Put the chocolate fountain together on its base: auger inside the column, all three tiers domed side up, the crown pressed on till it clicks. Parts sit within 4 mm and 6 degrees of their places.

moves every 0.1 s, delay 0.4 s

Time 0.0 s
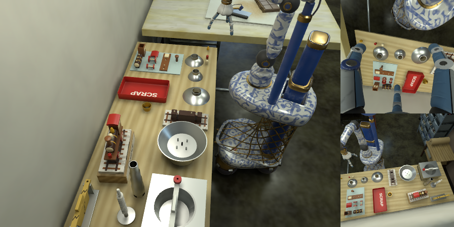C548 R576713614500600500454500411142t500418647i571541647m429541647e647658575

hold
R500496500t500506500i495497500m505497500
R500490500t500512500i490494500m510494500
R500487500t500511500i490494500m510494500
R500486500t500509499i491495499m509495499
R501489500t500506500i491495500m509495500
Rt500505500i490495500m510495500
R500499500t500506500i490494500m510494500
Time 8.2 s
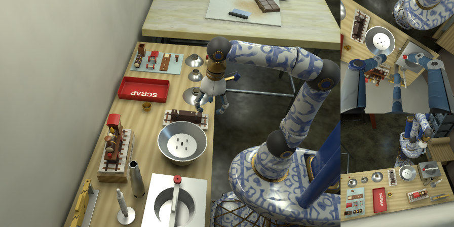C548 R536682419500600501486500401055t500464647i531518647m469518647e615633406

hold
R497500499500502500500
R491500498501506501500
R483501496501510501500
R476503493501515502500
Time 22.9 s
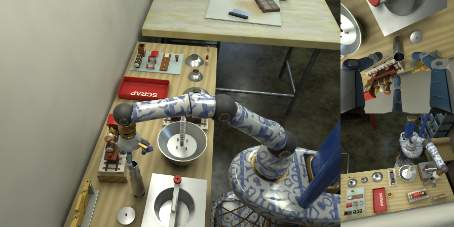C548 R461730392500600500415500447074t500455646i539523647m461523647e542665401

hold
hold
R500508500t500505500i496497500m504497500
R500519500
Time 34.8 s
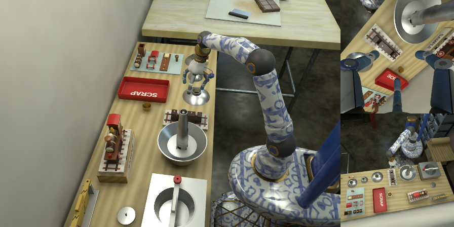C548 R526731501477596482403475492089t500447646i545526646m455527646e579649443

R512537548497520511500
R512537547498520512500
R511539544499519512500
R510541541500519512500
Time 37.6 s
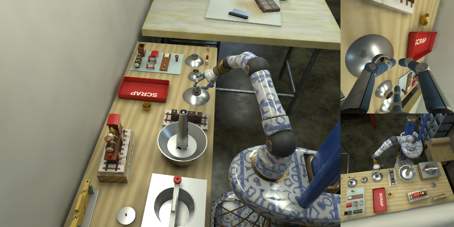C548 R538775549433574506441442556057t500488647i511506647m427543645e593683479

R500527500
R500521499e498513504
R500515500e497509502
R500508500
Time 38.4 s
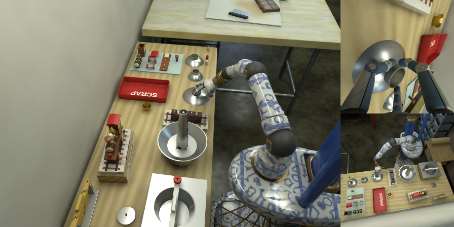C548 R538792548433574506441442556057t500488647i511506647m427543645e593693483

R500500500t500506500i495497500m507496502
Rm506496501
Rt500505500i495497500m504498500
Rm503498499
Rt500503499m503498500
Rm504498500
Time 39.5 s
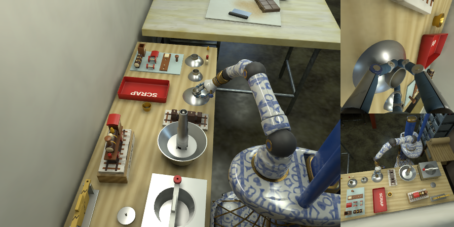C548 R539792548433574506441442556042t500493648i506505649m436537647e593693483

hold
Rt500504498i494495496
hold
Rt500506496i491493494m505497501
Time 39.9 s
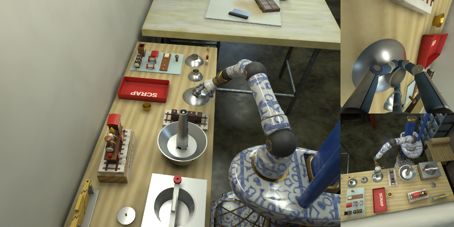C548 R538792548433574506441442556039t500495647i505505648m439535647e593693483

Rt500510494i486490491m511493503
Rt500509495i489491492m508495502
R500498500t500509495i487490491m509495502
R500492500t500512494i485489490m511493502
R500483499t500513493i483488488m514492502
R501468496t500514493i482487487m516493502
R502455490500499500500t500515492i480486486m518492502
R503450479500496500500t500516491i479485484m521490502
R504450469500493500500t500517490i478484483m522489502
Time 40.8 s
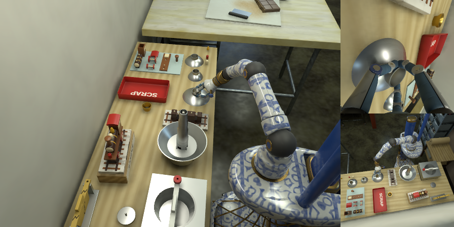C548 R538790548433574506441442556037t500495646i504505648m440533648e593690482

R505452463500490500500
R506454459500487500500
R506457457500485500500
R506458456499485500500
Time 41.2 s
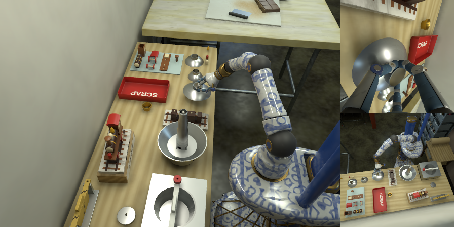C548 R540771541433574504439442554036t500496647i504505648m441533648e595672474

R506459454499485500500
R505459453499484500500
R504459453500484500500
R503460454500485500500
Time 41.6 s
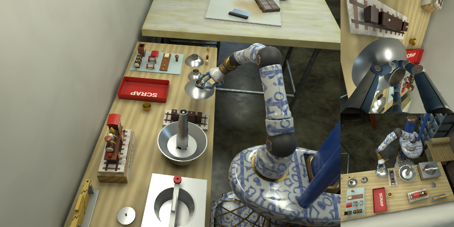C548 R542752523433574492430442541036t500496647i504505648m441533648e597656461

R502461453499485500500
R499462453499485500500
R496467458499486500500
R494472463499488500500
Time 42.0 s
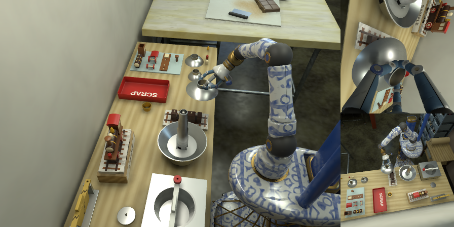C548 R545735503437574478423442525036t500496647i504505648m441533648e600644446

R494481475499491500500
R495490486
R497495494500498500500
R498497497500498500500
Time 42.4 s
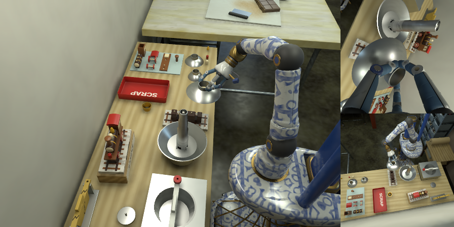C548 R544720484443574466419442510036t500496647i504505648m441533648e601638433

R499498498
hold
R500499500500500501500
hold
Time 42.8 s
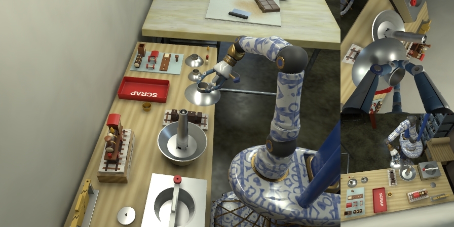C548 R542716478445575462418442505036t500496647i504505648m441533648e601637430

hold
R498494495
R493487489
R486477478501500500500
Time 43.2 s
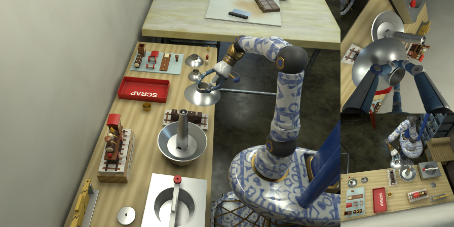C548 R542715477445574462419442504036t500496647i504505648m441533648e601637430

R479471467502500500500
R472477456502500500500
R467489451502500500500
R466497451502500500500
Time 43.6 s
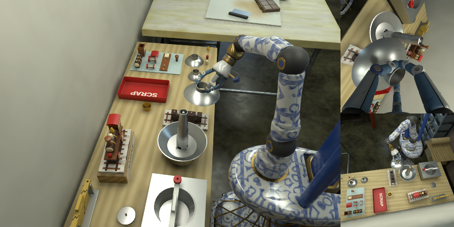C548 R540712474445574462419442504036t500496647i504505648m441533648e601635425

R469500453
R477506465
R485513478
R493522491
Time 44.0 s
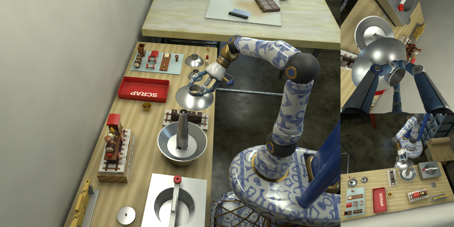C548 R527704455445576464418442502036t500496647i504505648m441533648e604633410

R498530498
R500538500
R500544501
R501547501501500500500
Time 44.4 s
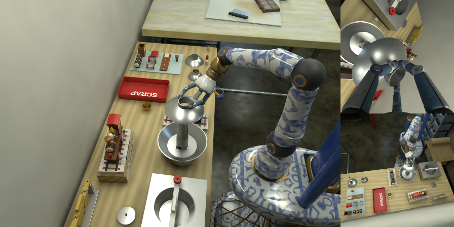C548 R519708442445576465418442502036t500496647i504505648m441533648e604632407

R501546500
R501542500
R501537500
R501532501
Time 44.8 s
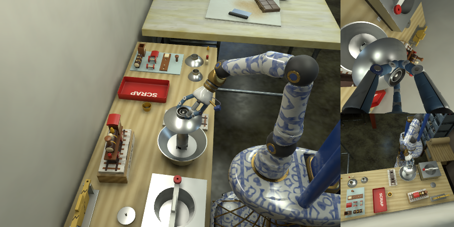C548 R518726441445576464418442502036t500496647i504505648m441533648e599634416

R501528501
R500524500
R500520500
R500515501
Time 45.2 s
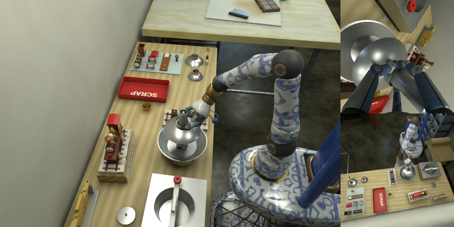C548 R519744441446576464418442502036t500496647i504505648m441533648e593637427

R500509501
R500505500
hold
hold
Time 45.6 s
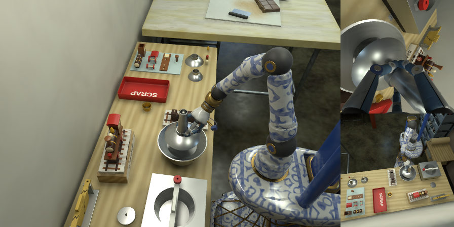C548 R519755441446576465418442502036t500496647i504505648m441533648e589640433

Rt500501497i495494495m499500501
Rt500495499i506500500m501499501
Rt500494499m503498502
Rt500493501i505501500m504498502
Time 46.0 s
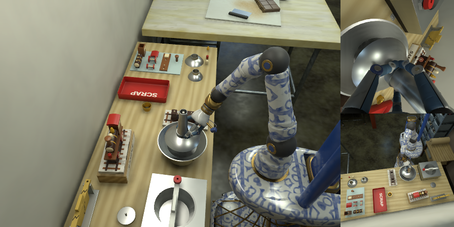C548 R519756441446576465418442501036t500497646i504506648m441533648e588641434

Rt500493502i505502500m504498503
Rm502499502
Rm499501501
Rt500497502m493504498
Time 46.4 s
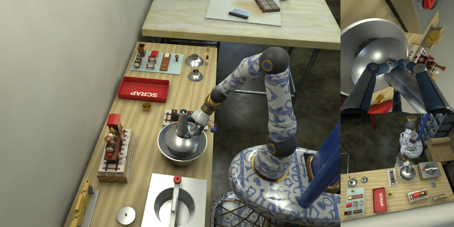C548 R519757441446576465418442501043t500490646i509505647m440533650e588641434

R500501500i500500499m489506496
Rt500497503m490506496
hold
Rt500496503m497502499
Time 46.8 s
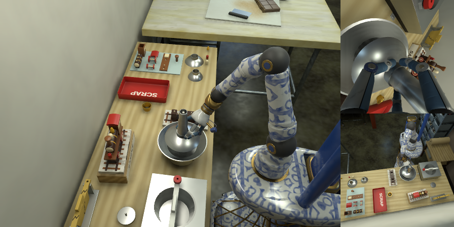C548 R519756441446576465418442501048t500488646i512507647m439535651e588641434

R500500500t500495502m498501500
R502496501t500494501
R506490503t500493500m499500500
R512479507t500498499
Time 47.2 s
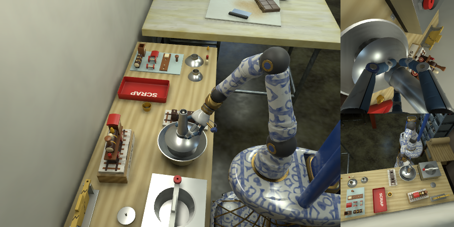C548 R519756441446576465418442501054t500489647i512507646m429540647e588641434

R518469509t500503498m499501499
R521464508t500504499
R522464506t500504500
R524470499t500502500
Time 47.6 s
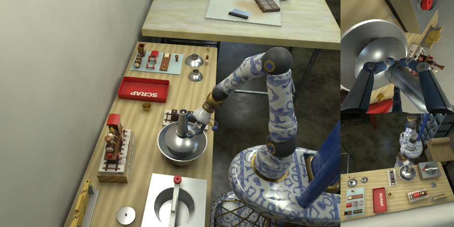C548 R522751443446576465418442501059t500483648i512507646m428541647e592639430

R525477492
R520484490
R513490492
R506496496
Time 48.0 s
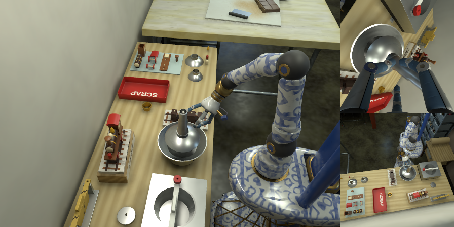C548 R531737445445576466418442502057t500488647i512507646m427542646e600634417

hold
hold
hold
R500500500 B500497500
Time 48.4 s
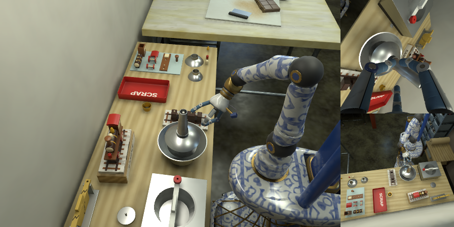C548 R538732442445576465418442502057t500488647i512507646m427542646e605633409

B500492500
B500486500
B500480501
B501474501
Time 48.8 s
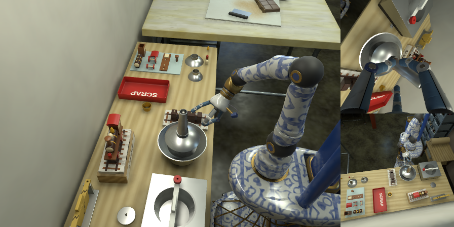C548 R538732442445576465418442502057t500488647i512507646m427542646e604633410

B501469501
B501464500
B500460501
B500456501
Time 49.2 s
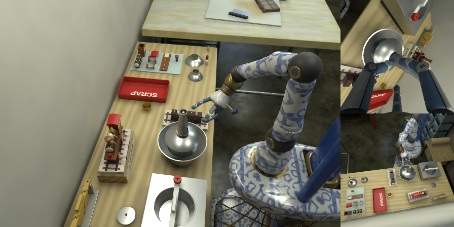C548 R539732450446576465418442501057t500488647i512507646m427542646e606633418

B501452501
B501449501
B501447501
B501445501
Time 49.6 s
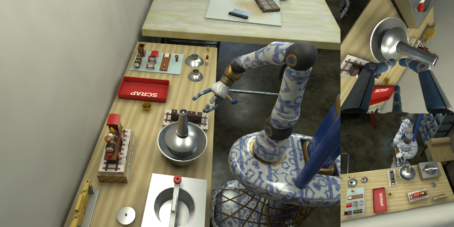C548 R541732467446576465418442501057t500488647i512507646m427542646e608633435

B501444501
B501443501
B501443501
B501444501
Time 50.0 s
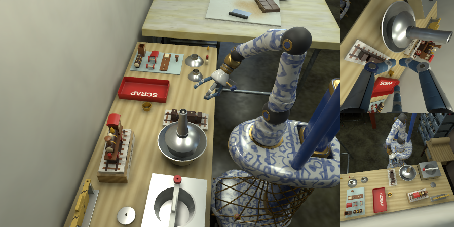C548 R544732490446576465418442501057t500488647i512507646m427542646e611633458

B500445501
B500446501
B501449501
B501452501
